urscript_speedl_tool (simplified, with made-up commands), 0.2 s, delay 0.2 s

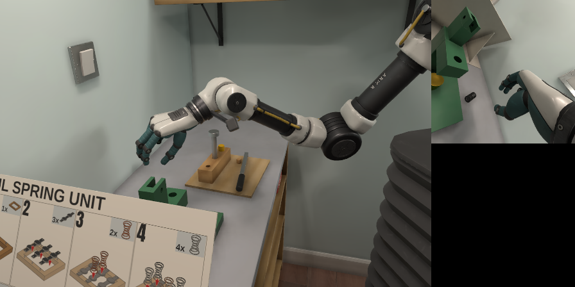R -159 361 705, -48 88 2, -75 -40 -53, 36, tips 15 21 125, 24 72 125, 6 72 125, -10 41 66, -22 39 60. Base. Camera 518, -2 42 91, 100 4 0

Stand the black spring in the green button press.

speedl(in_tool([0.016, -0.008, 0.024, -0.14, -0.13, -0.68]), a=5)
rq_move(161)
set_thumb([0.000, 0.000, 0.000])
set_index([0.000, 0.000, 0.000])
set_middle([0.000, 0.000, 0.000])
set_ring([0.000, 0.000, 0.000])
set_little([0.000, 0.000, 0.000])
set_base([0.000, 0.000, 0.00])
